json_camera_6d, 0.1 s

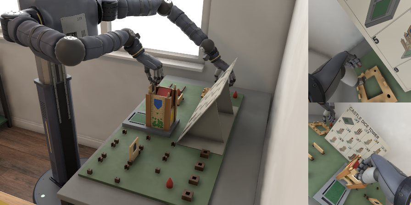R -2 -90 1330, 2 88 48, 98 7 -18, 1, tips 15 40 124, 21 57 125, 4 55 125, -12 51 122, -28 53 109. L 364 -93 1633, 0 88 47, -93 -17 32, 40, tips 15 -19 124, 21 -74 125, 4 -75 125, -12 -75 122, -27 -77 109. Base. Camera 784, 2 -88 -48
{"right": {"position": [-0.002, -0.090, 1.330], "rotation": [0.188, -0.471, 0.862, 0.982, 0.070, -0.176], "gripper": 0.001, "thumb": [0.015, 0.040, 0.124], "index": [0.021, 0.057, 0.125], "middle": [0.004, 0.055, 0.125], "ring": [-0.012, 0.051, 0.122], "little": [-0.028, 0.053, 0.109]}, "left": {"position": [0.364, -0.093, 1.633], "rotation": [-0.361, 0.441, -0.822, -0.932, -0.171, 0.318], "gripper": 0.040, "thumb": [0.015, -0.019, 0.124], "index": [0.021, -0.074, 0.125], "middle": [0.004, -0.075, 0.125], "ring": [-0.012, -0.075, 0.122], "little": [-0.027, -0.077, 0.109]}, "base": [0.000, 0.000, 0.000]}

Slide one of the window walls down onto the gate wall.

{"right": {"position": [-0.002, -0.071, 1.341], "rotation": [0.188, -0.468, 0.863, 0.982, 0.068, -0.177], "gripper": 0.000, "thumb": [0.013, 0.054, 0.119], "index": [0.020, 0.049, 0.122], "middle": [0.004, 0.052, 0.124], "ring": [-0.012, 0.049, 0.120], "little": [-0.028, 0.053, 0.109]}, "left": {"position": [0.364, -0.094, 1.633], "rotation": [-0.361, 0.441, -0.822, -0.933, -0.170, 0.318], "gripper": 0.040, "thumb": [0.015, -0.019, 0.124], "index": [0.021, -0.074, 0.125], "middle": [0.004, -0.074, 0.125], "ring": [-0.012, -0.075, 0.122], "little": [-0.027, -0.077, 0.109]}, "base": [0.000, 0.000, 0.000]}
